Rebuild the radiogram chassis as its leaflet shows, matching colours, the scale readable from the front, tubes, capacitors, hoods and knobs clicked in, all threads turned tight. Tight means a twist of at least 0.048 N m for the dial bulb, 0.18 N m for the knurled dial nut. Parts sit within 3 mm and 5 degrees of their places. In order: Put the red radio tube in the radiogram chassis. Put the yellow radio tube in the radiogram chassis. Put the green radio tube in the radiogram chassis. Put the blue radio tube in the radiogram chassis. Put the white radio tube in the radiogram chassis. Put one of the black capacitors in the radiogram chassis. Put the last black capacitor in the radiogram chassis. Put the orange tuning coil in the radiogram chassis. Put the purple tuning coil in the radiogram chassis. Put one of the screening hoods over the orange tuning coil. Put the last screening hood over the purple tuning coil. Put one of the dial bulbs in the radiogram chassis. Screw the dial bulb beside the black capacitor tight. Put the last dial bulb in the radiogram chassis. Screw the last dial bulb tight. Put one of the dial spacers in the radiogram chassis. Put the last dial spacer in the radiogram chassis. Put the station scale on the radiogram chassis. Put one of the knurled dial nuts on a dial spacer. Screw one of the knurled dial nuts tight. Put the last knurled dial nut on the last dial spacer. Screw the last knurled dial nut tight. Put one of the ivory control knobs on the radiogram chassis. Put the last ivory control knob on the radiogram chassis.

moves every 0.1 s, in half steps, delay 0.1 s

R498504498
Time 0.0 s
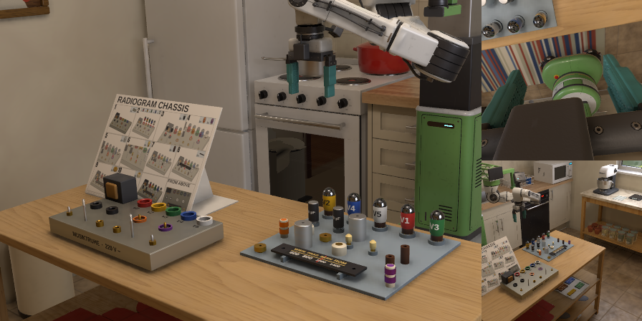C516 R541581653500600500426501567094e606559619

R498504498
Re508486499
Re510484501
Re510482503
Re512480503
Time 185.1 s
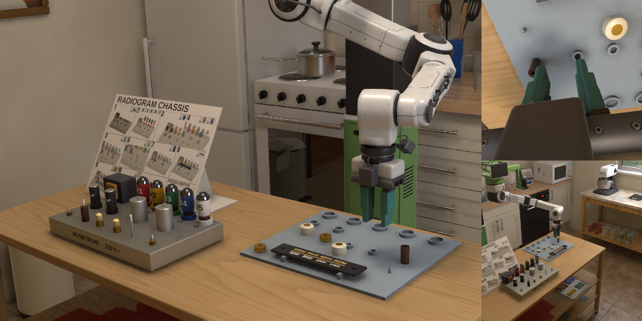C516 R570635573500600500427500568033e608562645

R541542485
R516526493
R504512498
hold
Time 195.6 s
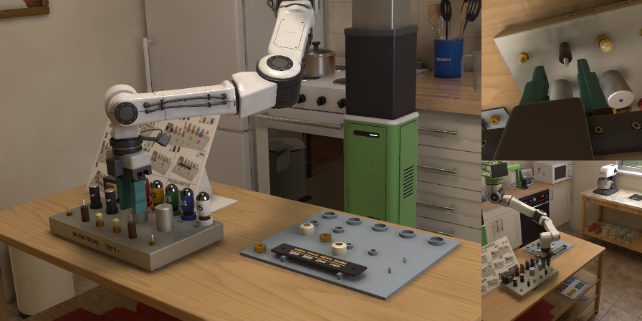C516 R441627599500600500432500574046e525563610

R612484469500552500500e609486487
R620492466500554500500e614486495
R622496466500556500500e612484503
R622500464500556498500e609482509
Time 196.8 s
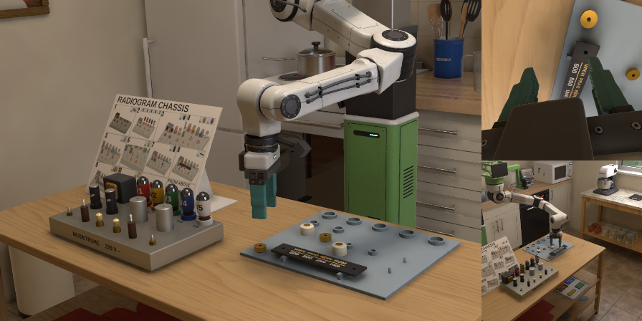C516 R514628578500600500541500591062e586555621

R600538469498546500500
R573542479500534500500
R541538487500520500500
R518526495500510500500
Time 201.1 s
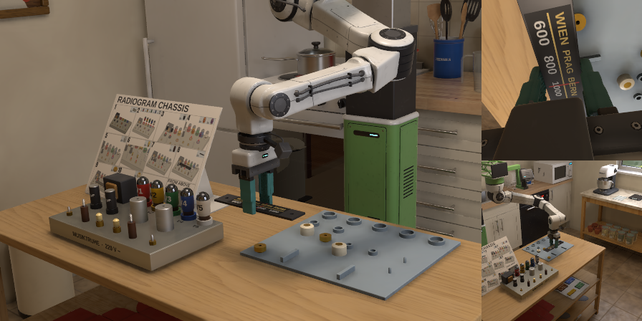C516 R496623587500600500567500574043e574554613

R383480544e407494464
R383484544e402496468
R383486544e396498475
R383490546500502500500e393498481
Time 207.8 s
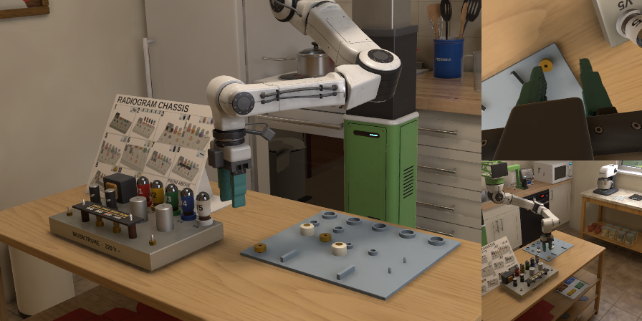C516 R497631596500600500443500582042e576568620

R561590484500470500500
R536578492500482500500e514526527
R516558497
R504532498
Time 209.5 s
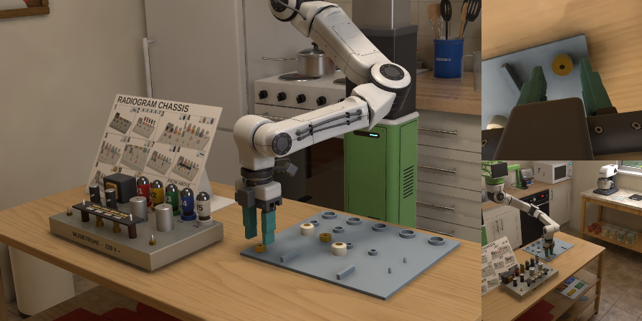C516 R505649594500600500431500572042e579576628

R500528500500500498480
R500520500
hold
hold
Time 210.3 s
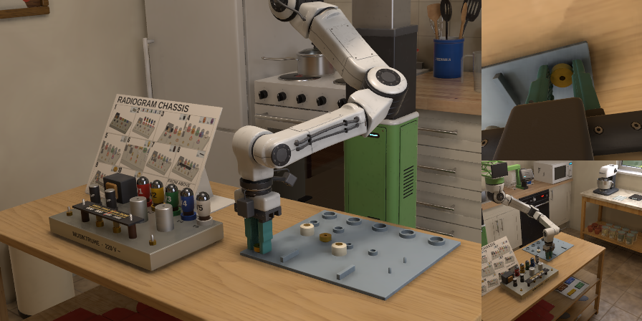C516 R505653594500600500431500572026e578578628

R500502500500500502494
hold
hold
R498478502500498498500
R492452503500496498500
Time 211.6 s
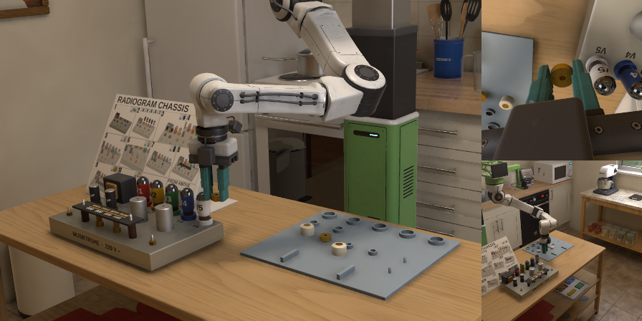C516 R477623604500600500404500528026e555574616

R384472542500436502500e390480471
R382476542500436502500e388474477
R381484544500434502500e385474485
R380488542500434500500e382480500
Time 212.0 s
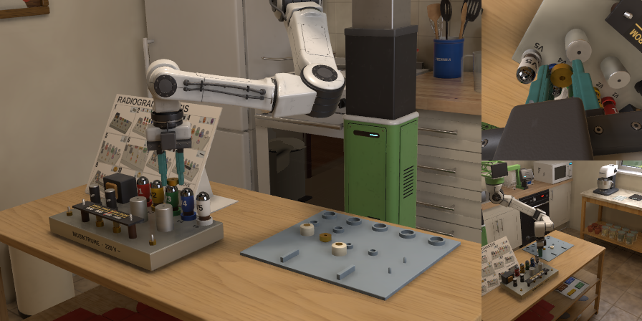C516 R450617614501600500403500477026e532569612

R381494544500434502500e381492514
R381500544500434502500e381496526
R380508542498434502500e382496534
R382516542500436500500e386492542
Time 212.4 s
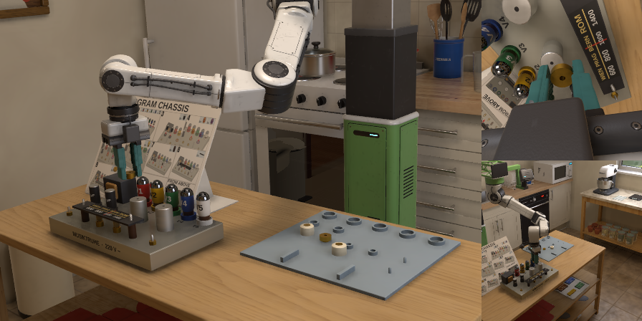C516 R425616623500600500423501436026e507568617

R390530539500440500500
R402540534498446502500
R433548522498462502500
R465544510498478502500
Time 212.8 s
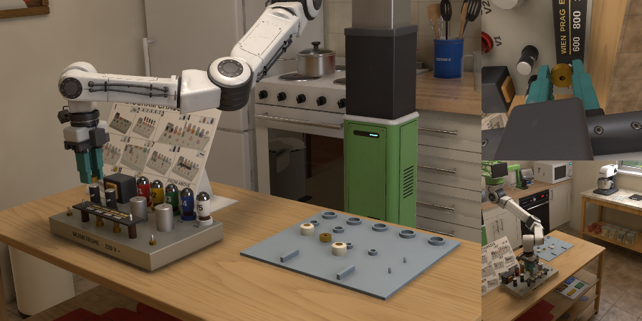C516 R406622630501600500450501413026e488568627

R488530501
hold
hold
hold
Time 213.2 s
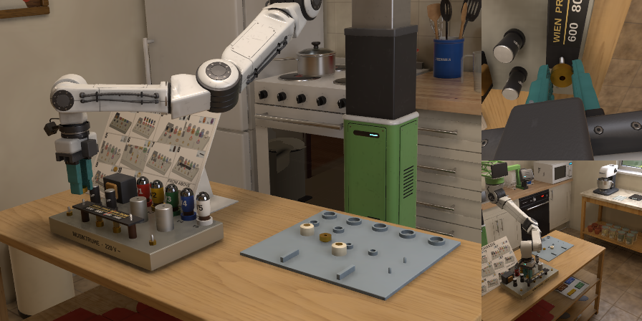C516 R404626631500600500455500411026e487569629

R500502500
R500504500
R500514500
R502522500
R502524500
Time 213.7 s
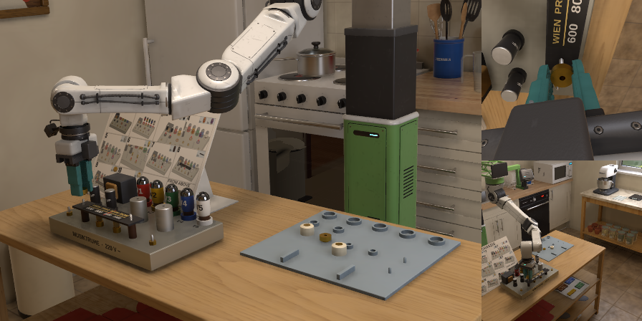C516 R404629631500600500455500411026e487570629

R500522500
R500520500
R500518500
R500512500
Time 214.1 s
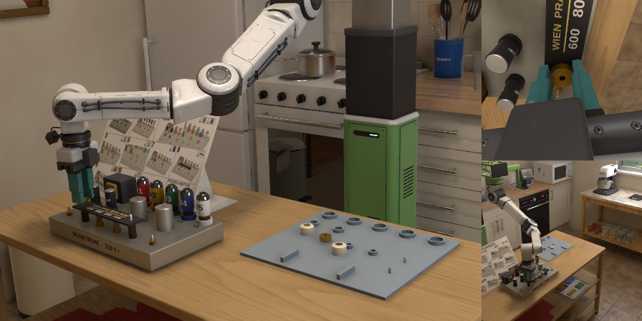C516 R404633631500600500455500411026e487571630

hold
hold
R498506500500546500500
R498506500500592500500
R500506500500616500500
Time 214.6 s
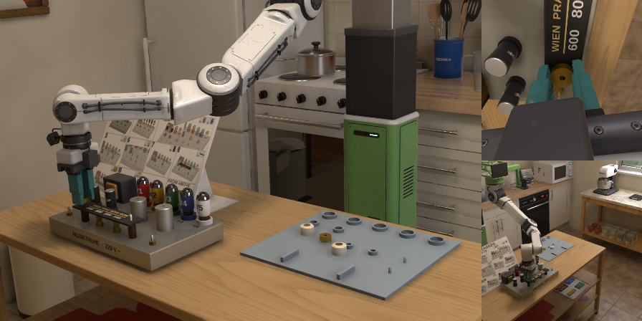C516 R404633631500600500438500422026e486571630

R500506500500618500500e499482490
R500506500500620500500
R500506500500620500500
R500506500500618500500e497484490
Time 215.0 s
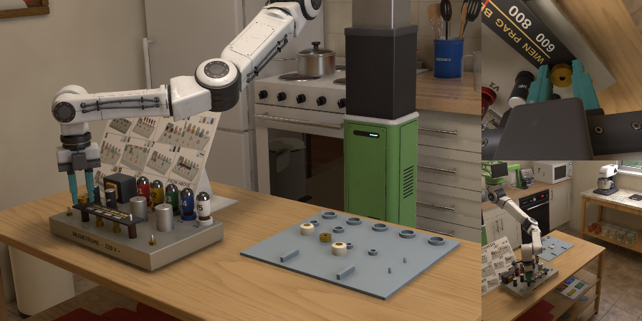C516 R404633631500600500400500494026e486568628

R500506502500618500500
R500506500500618500500
R500506502500618500500e498484494
R502506500500618500500
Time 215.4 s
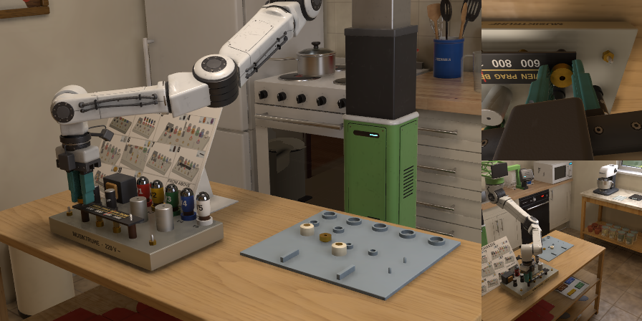C516 R404633631500600500428500569026e485565627

R502506500500620500500
R502506500500620500500e499486492
R502506500500618500500
R502506500500618500500
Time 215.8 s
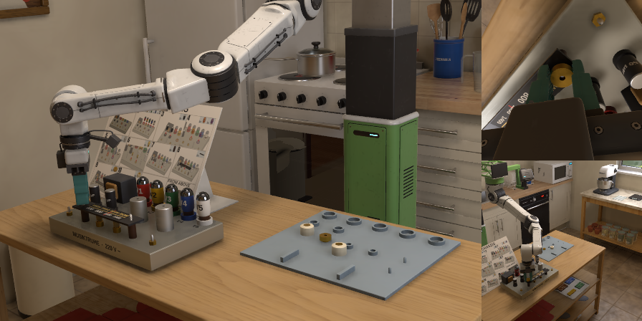C516 R403633631500600500504500600026e485562626

R502506500500618500500e500486494
R502506500500618500500
R502506498500618500500
R502506498498618500500
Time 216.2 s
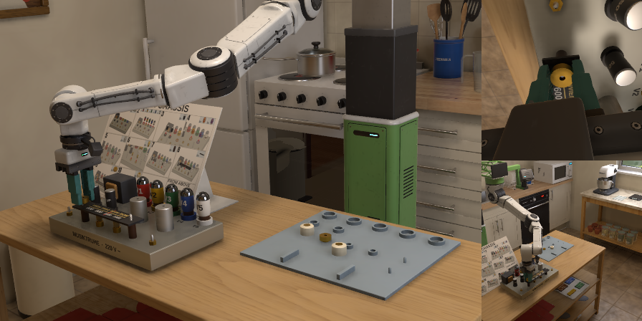C516 R404633631500600500577500564026e485560625

R502506498498618500500e500484494
R500506498500618500500
R500506498500620500500
R500506498498620502500
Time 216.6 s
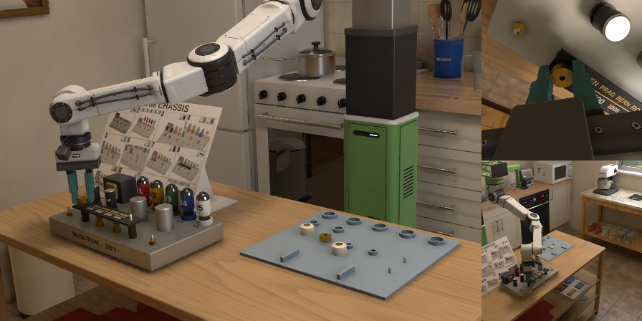C516 R404633631500600501599500486026e484558625

R500506498498618502500e502488494
R500506498500618500500
R500506498500610500510
R500506498500572500500
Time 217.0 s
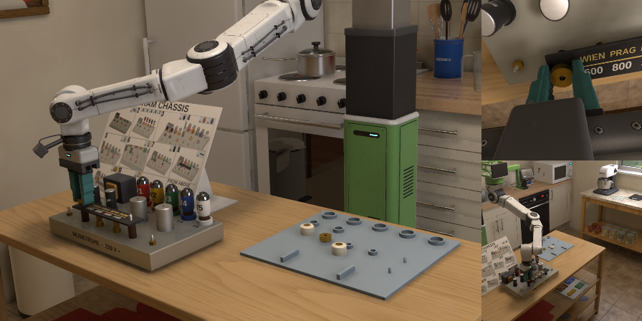C516 R404633631500600500548500412026e484557624

R500506498500530500500
hold
hold
hold
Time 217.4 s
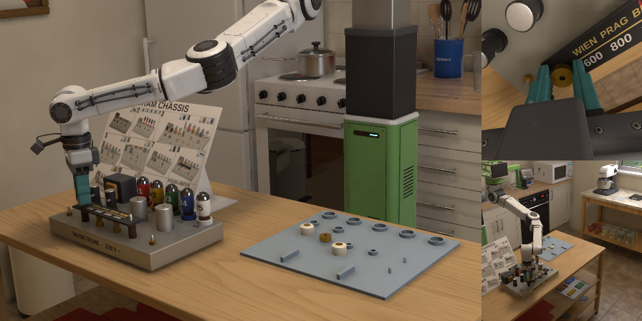C516 R404633631501600500536500407035e484557624

hold
hold
hold
R500500500500454500500e500494498
R500500500500408500500
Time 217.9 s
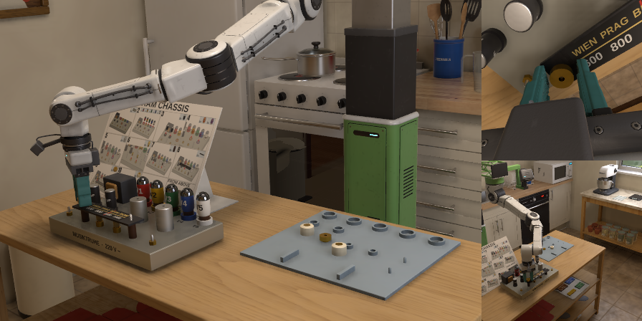C516 R404633631500600500546500411036e484557624

R500502500500386500500
R500502500500384500500e502504500
R500502500498382500500
R500502502500382500500
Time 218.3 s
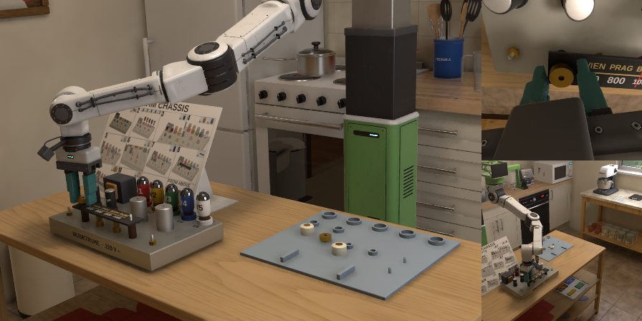C516 R404633631500600500597500474036e484558624

R500502502500382500500e502506500
R500502500500382500500
R500500500500382500500
R500502500500382500500e502506502
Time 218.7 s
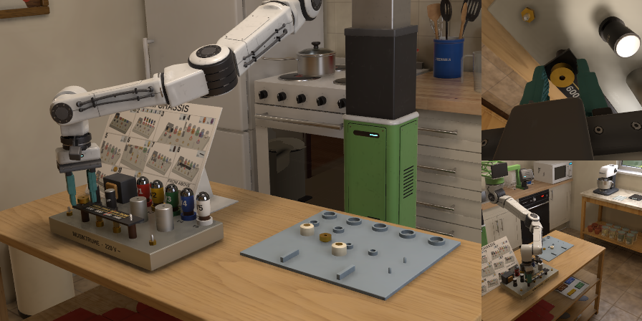C516 R404633631500600500584500555036e485560625

R500502500500384500500
R500502502500384500500
R500502500500382500500e500506502
R500500500500382500500
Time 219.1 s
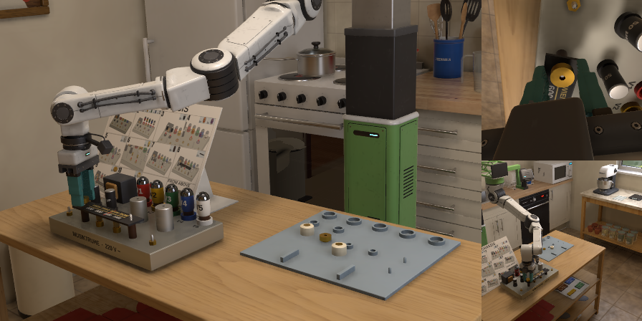C516 R404633631500600500516500599036e485562626

R500500500500382500500
R500502502502384500500
R500502500500384500500e500506504
R500502500500382500500
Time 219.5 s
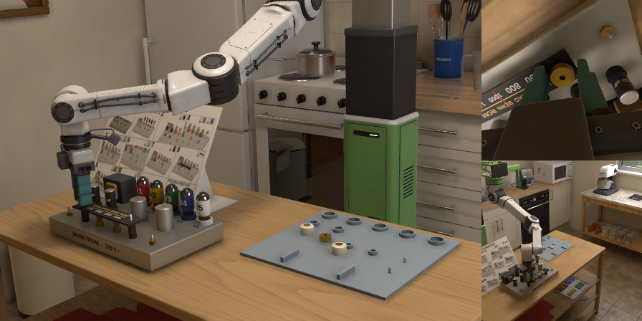C516 R404633631500600500429500571036e486565627

R500500500500382500500
R500502500500382500500e502510504
R500502500500382500500
R500502500500384500500
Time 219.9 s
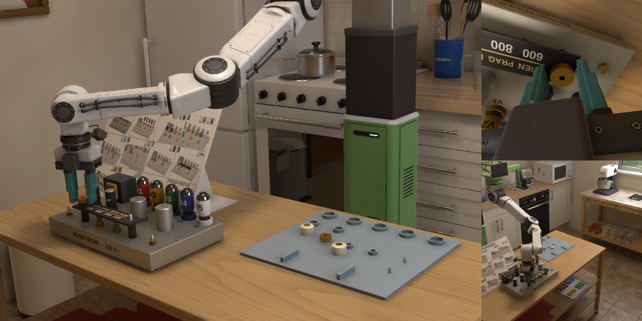C516 R404633631500600500400500505036e486567628

R502502502500384500500e502512506
R500500500500382500486
R500502500500382500500
R500502500500390500500e502512506
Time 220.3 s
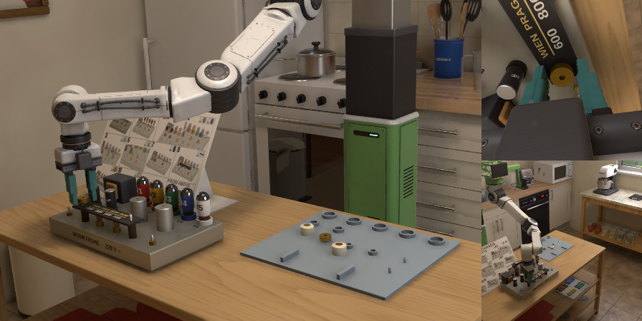C516 R404633631500600500437500422028e486571630

R500502500500430500500
R500500500500480500500
R500500500500542500500
R500500500500588500494
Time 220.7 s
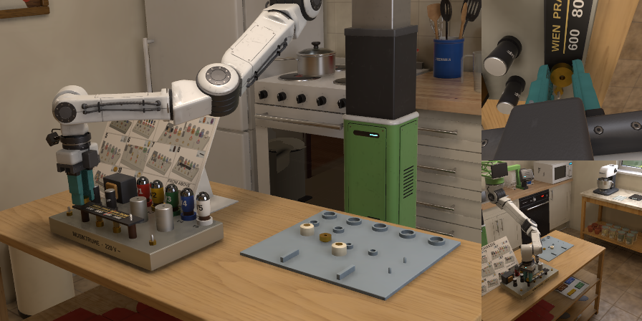C516 R404633631500600500444500417026e486571630

R500502500500612500500e499480488
R500502500500618500500
R500502500500618500500
R500502500500616500500e499480490
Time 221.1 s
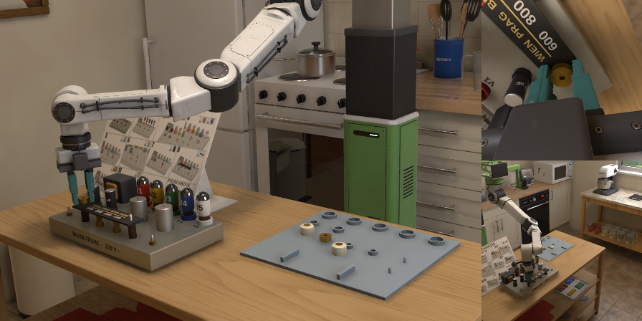C516 R404633631500600500401500484026e486568628

R500502500500618500500
R500502500500618500500
R500502500500618500500
R500502500500618500500e497482492
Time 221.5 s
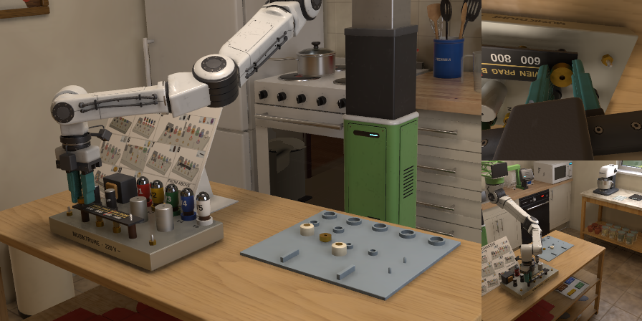C516 R404633631500600500422500563026e486565627

R500502500500618500500
R500502500500616500500
R500502500500616500500
R500502500500618500500e499482492
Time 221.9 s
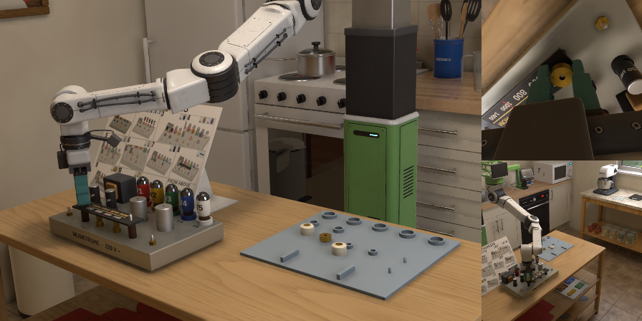C516 R404633631500600500494500600026e485563626

R500502500500618500500
R500502500500618500500
R500502500500618500500
R500502500500618500500e498484494
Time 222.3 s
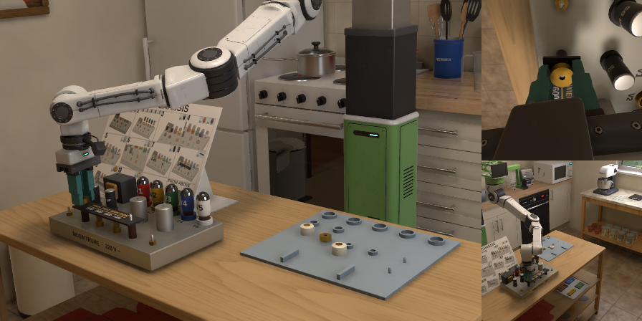C516 R404633631500600500570500571026e485561625

R500502500500618500500
R500502500500616500500
R500502500500616500500
R500502500500618500500e498484494
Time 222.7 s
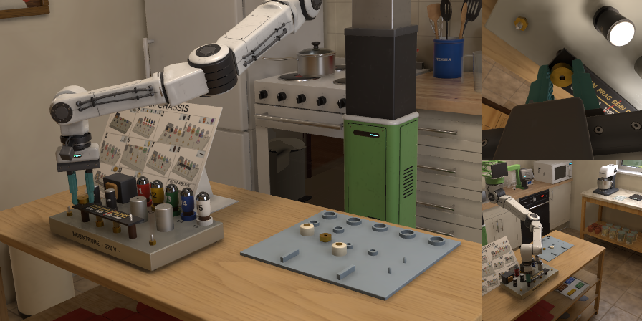C516 R404633631500600500600500496026e484559625

R500502500500618500500
R500502500500618500500
R500502500500618500500
R500502500500610500510e500484496
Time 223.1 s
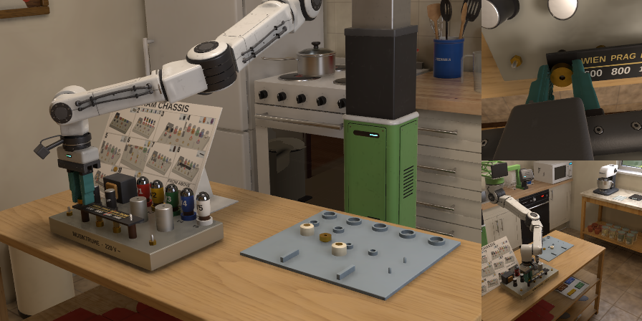C516 R404633631500600500563500423026e484557624

R500502500500572500500
R500502500500530500500
hold
hold
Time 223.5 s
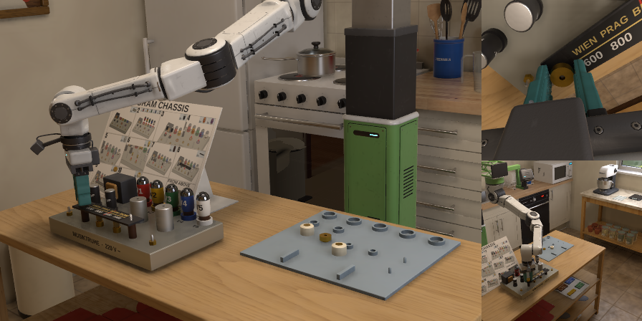C516 R404633631500600500535500406036e484556624

hold
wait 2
R500502500500454500500
R500502500500406500500
R500502500500384500500
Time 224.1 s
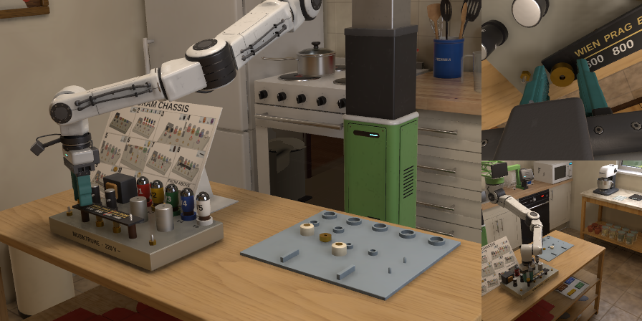C516 R404633631500600500563500422036e484557624

R500500500500384500500e502502500
R500502500500382500500
R500502500500382500500
R500502500500382500500e502506500
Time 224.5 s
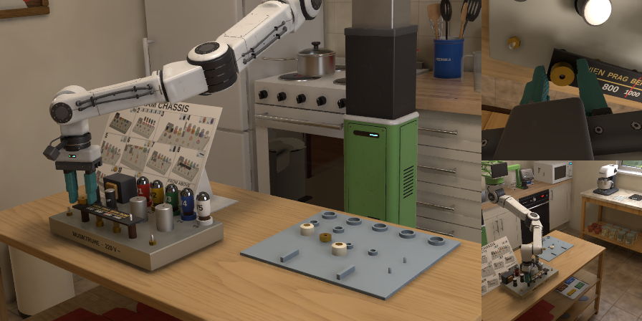C516 R404633631500600500600500505036e484559625

R500500500500384500500
R500500500500384500500
R502502500500382498500e500504502
R500504500500382500500
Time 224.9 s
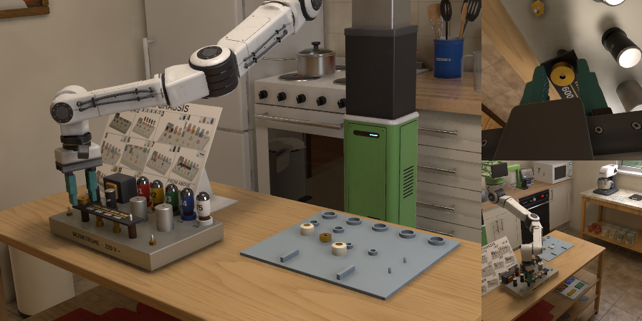C516 R404633631500600500563500577036e485560625

R500502502500382500500
R500502502500382500500e502508504
R500500500500382500500
R500502500500384500500
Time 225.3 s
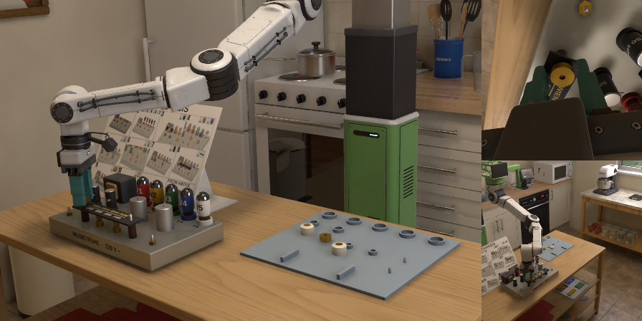C516 R404633631500600500495500600036e485563626

R500502500502384500500e502508502
R500502500500382500500
R500502500500382500500
R500502502500384500500e502510504
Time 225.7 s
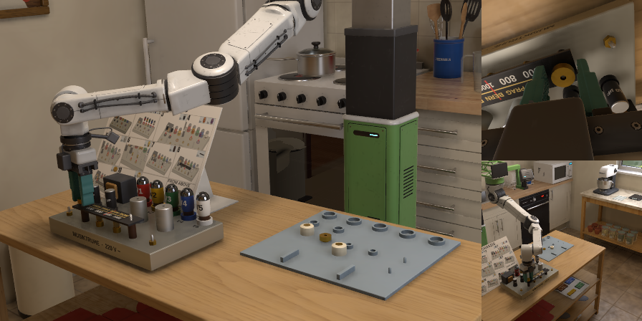C516 R404633631500600500416500555036e486565627

R500502500500384500500
R500502500500382500500
R500502500500382500500e502510506
R500502500500382500500
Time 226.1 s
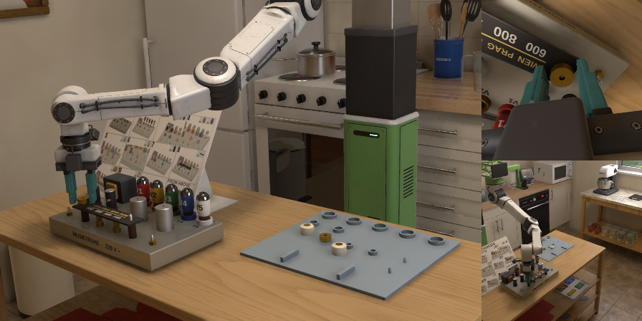C516 R404633631500600500403500475036e486568628

R500502500500382500486
R502504502500382500500e502514506
R500500500500390500500
R500502500500430500500
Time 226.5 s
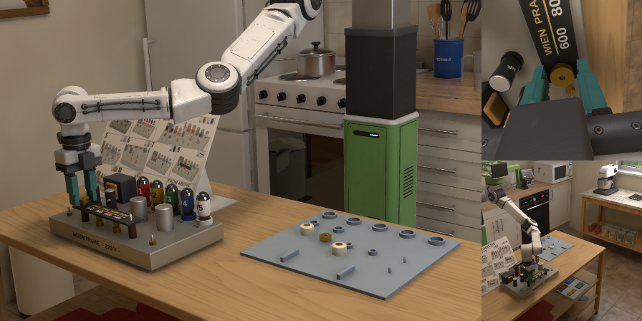C516 R404633631500600500450500414026e486571630

R500502500500480500500
R500502500500542500500
R500502500500590500500e499484490
R500502500500612500494
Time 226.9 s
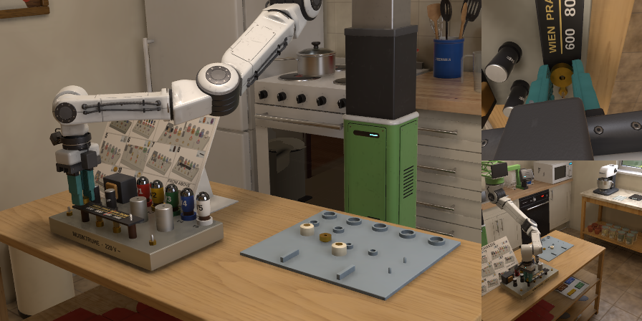C516 R404633631500600500429500430026e486570630

R500502500500616500500
R500502500500618500500e499480490
R500502500500618500500
R500502500500618502500
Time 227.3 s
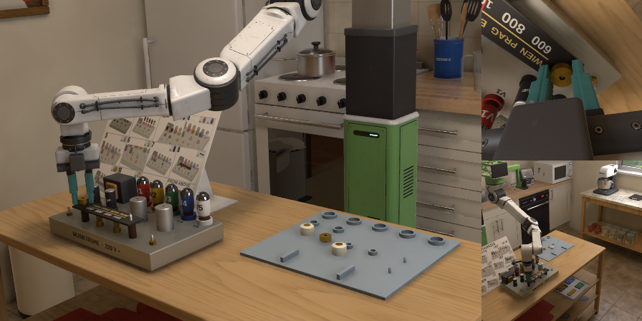C516 R404633631500600500401500516026e486567628

R500502500500618502500e499484490
R500502500500618500500
R500502500500616500500
R500502500500616500500e497484492
